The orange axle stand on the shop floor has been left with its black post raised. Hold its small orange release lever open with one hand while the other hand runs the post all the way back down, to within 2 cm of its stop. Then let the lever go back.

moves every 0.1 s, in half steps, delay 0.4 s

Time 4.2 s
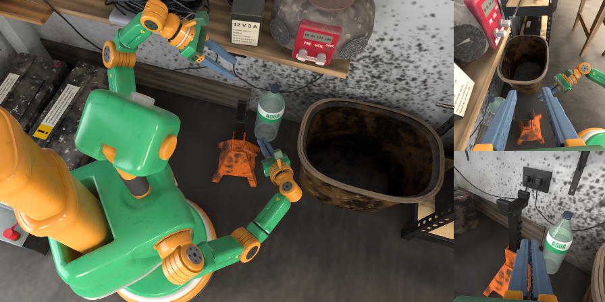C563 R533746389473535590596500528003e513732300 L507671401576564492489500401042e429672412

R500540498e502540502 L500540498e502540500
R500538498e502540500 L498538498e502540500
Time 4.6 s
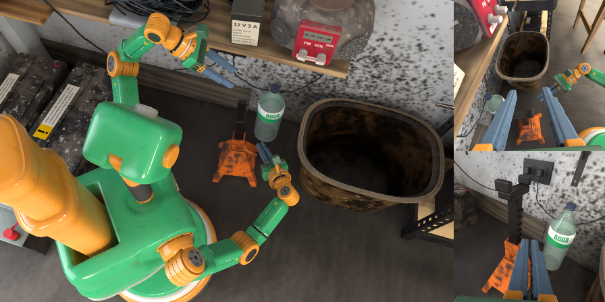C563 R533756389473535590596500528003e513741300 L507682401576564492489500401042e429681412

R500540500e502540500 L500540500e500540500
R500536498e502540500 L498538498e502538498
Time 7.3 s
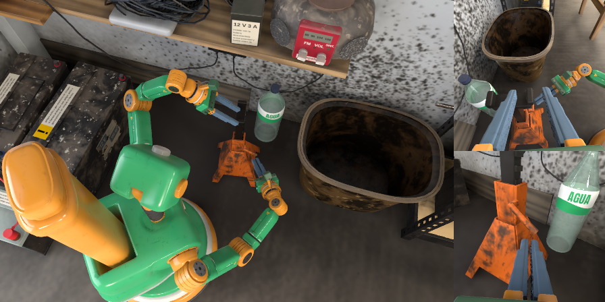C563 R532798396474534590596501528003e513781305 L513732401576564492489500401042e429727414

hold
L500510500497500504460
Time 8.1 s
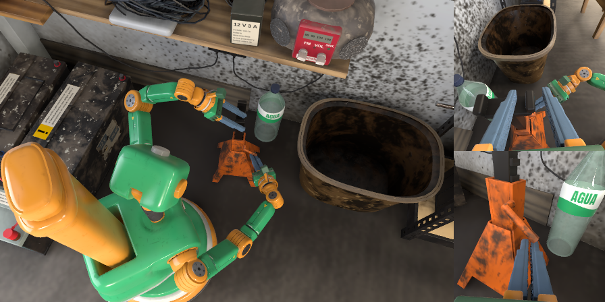C563 R531800402474534591596501527003e512778310 L517739401577563492489501401042e429729414

hold
hold
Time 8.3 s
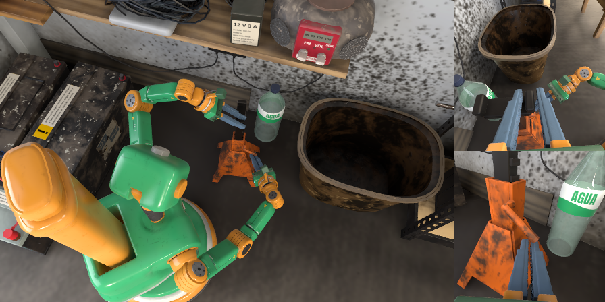C563 R531800402474534591596501527003e512778310 L517739401577563493489502401015e429729414

L502510500497500504500
hold
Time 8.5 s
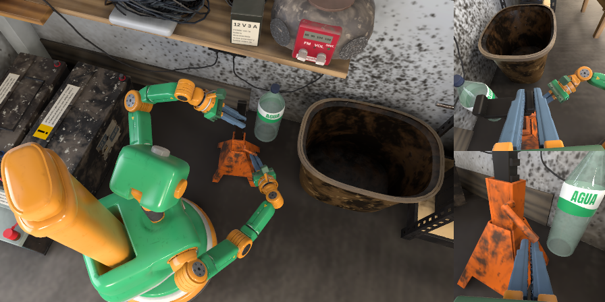C563 R531800402474534591596501527003e512778310 L517739401577563493489502401014e429729414

hold
R510486497
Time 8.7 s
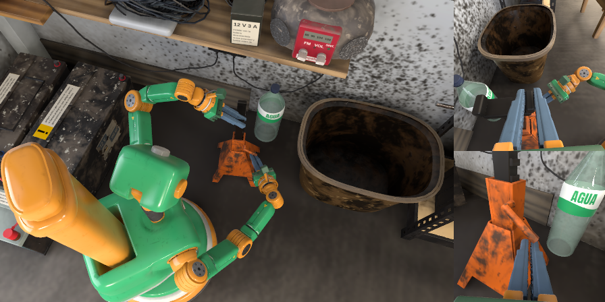C563 R531800402474534591596501527003e512778310 L517739401577564492488501401014e429729414

R519472497
R521456497
R518444499
R508444501 L500510500
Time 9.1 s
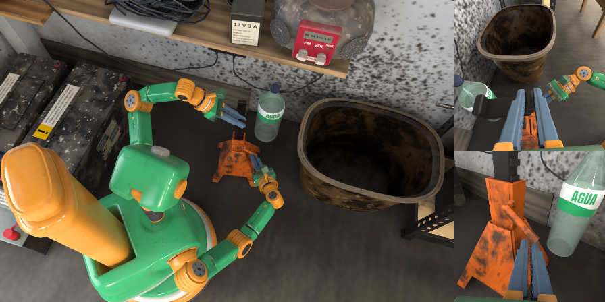C563 R531800402474534591596501527003e512778310 L517739401577564492488501401014e429729414

R500452502 L502512500
R494464501 L501510496
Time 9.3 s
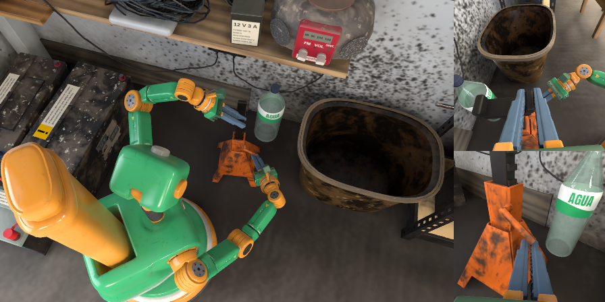C563 R532798402474534590596501527003e513777310 L517739401577564492488501401014e429729414

L499522494
L499544496
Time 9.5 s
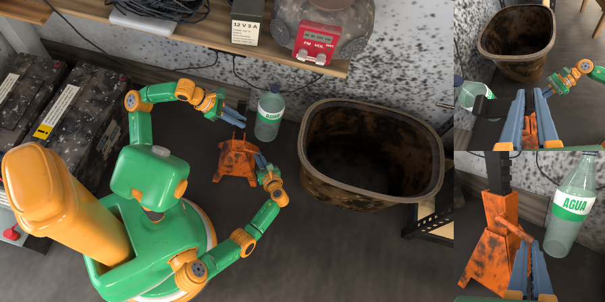C563 R535793401474535590596501527004e515775310 L517739401577564492488501401014e429729414

L501558496
R494486501 L501566496
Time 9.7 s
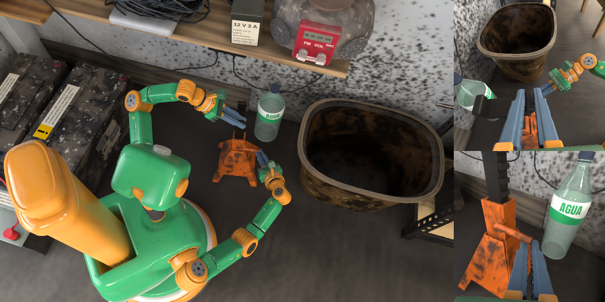C563 R535789401475535590596501526004e516774310 L518741402577564491489500401014e429730415

L501564496
L501556496
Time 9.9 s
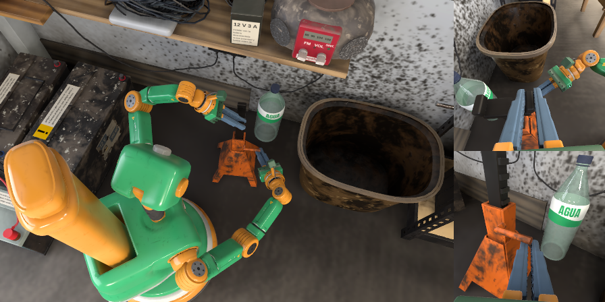C563 R535788401475535590596501526004e516774310 L517743401577564492489501401014e428731415

L501544496
L501530496
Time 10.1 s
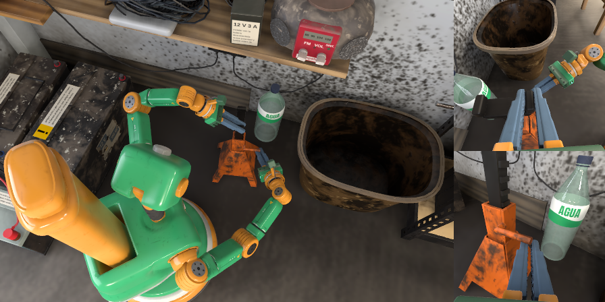C563 R535788401475535590596501526004e516774310 L517750401577564491488500401014e426734415

L501518496
L500514498
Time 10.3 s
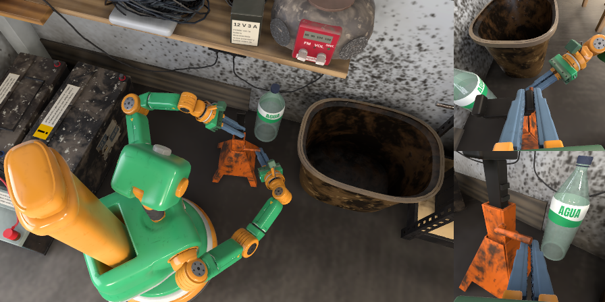C563 R535788401475535590596501526004e516774310 L517756401577563491488500401014e424737415

hold
hold
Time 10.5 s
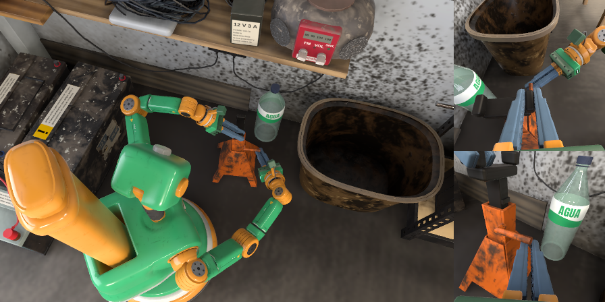C563 R535788401475535590596501526004e516774309 L517763401577563491488501401014e422739415

R495504503
R495520503
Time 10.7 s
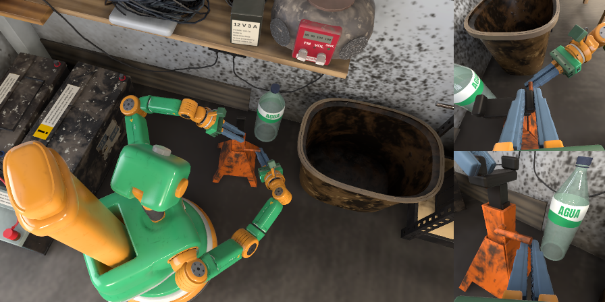C563 R535788401475535590596501526004e516774309 L517763401577563492489501401014e422739415

R491534505
R487538504
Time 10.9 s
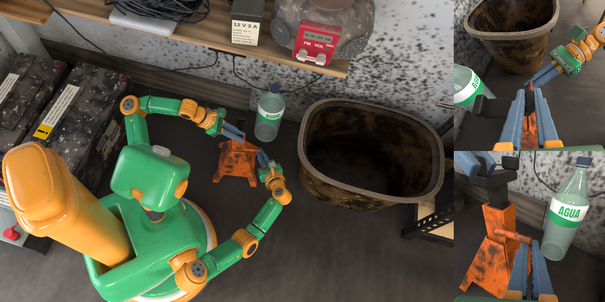C563 R535788401475535590596501526004e516774309 L517764401577563492488501401014e422739415

R485534504
R483526504 L500512498499500504532
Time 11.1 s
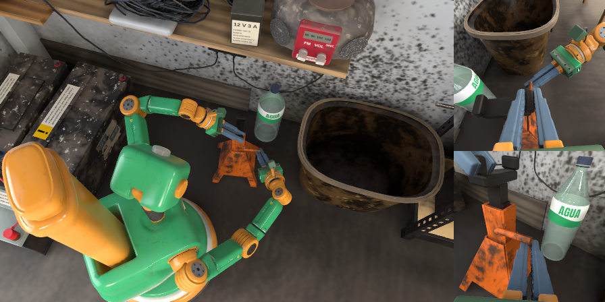C563 R535789401475535590596501527004e516774310 L517764401577563492488501401014e422739415

R488516502
R490510499 L498510500
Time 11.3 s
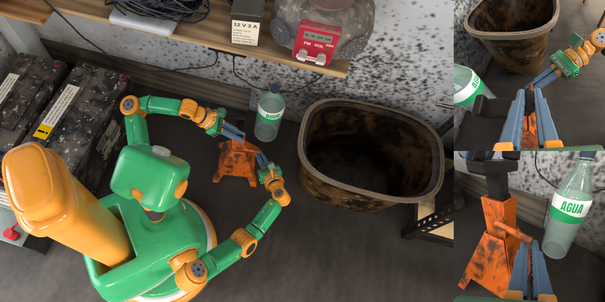C563 R535793401474535590596501527003e515775310 L517764401577563492489501401014e422739415

R495504489 L490496501
R503498478 L478478501
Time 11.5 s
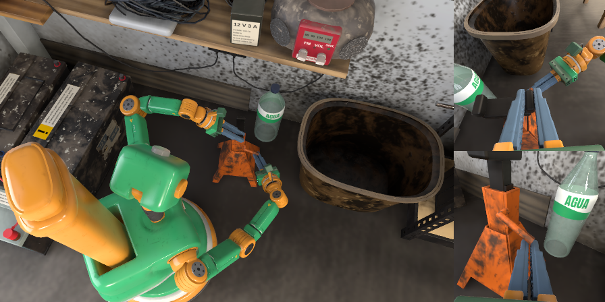C563 R533797401474534590596501527003e514776310 L517764401577563492489501401014e422739415

R512486461 L465446503
R515480448500500500537e503522462 L453424503
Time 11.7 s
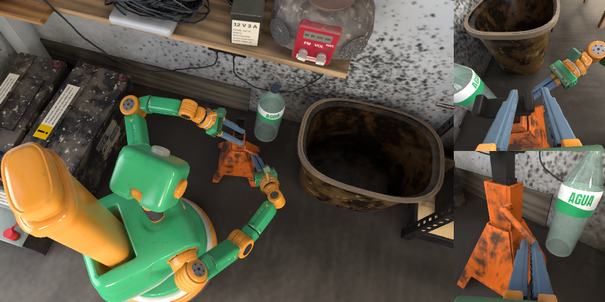C563 R532799402475534591596501527003e513777310 L517764401577563492489501401045e422739415

R513480447e503518464 L453426503
R510484457 L461440503500502500500
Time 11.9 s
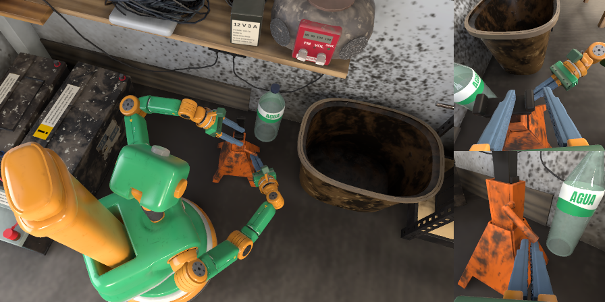C563 R531800401475534591596501527003e513779309 L516764401576564492489501401046e422739415

R505490477 L478464501
hold
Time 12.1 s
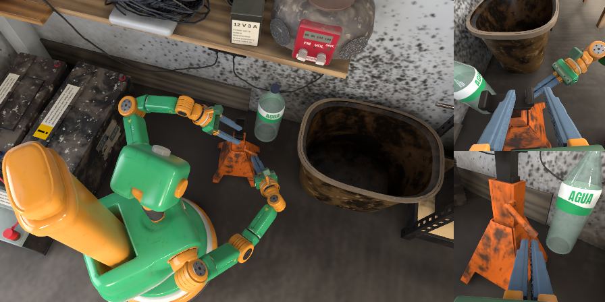C563 R532799399475534590596501527003e513781305 L514761401576565492489501401046e420739415

R500500498
hold
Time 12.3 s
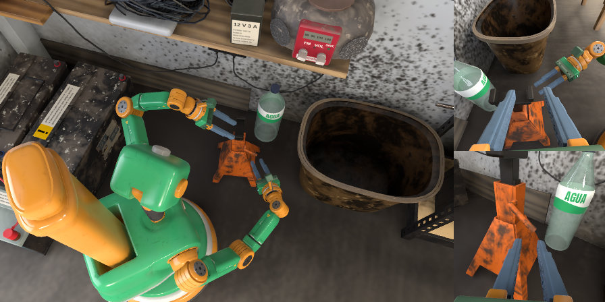C563 R534796392475534590596500527035e514783301 L508751402576565492489500401046e419739414

hold
hold
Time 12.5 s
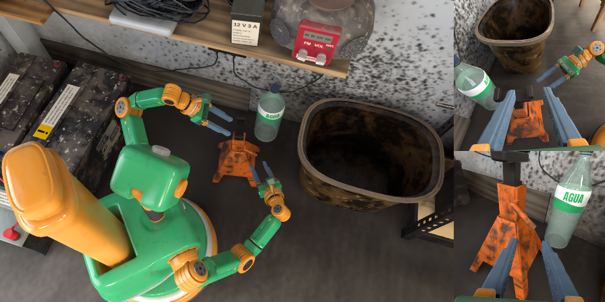C563 R535795389475535590596500527040e514783299 L505747402576564491488500401046e418738414

R500498500 L500498500
hold
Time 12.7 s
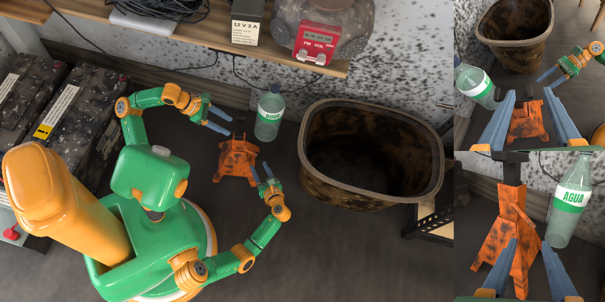C563 R535795388475534590596501527040e514783299 L505746402576564491488500401046e419738414

hold
hold
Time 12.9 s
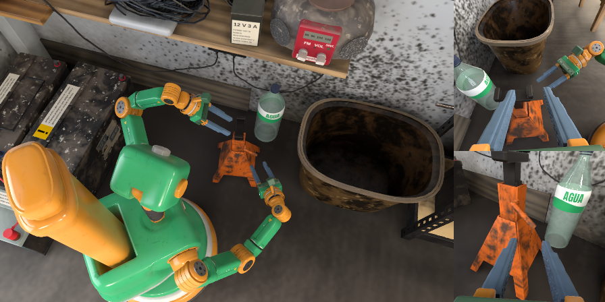C563 R535795388475534590596501527040e514783299 L505746402576565491488500401046e419738414

hold
hold
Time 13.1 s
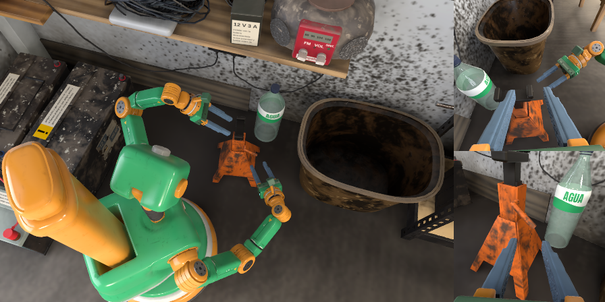C563 R535795388474534590596501527040e514783299 L505746402576565491488500401046e419738414

hold
hold
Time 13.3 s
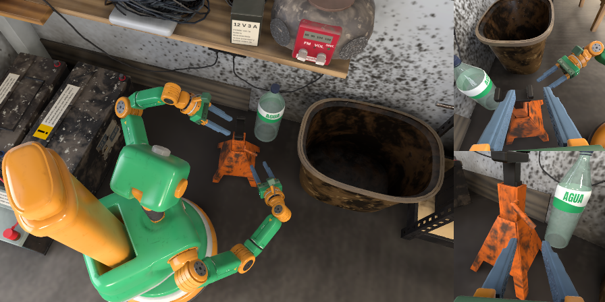C563 R535795388474534590596501527040e514783299 L505746402576565491488500401046e419738414

done
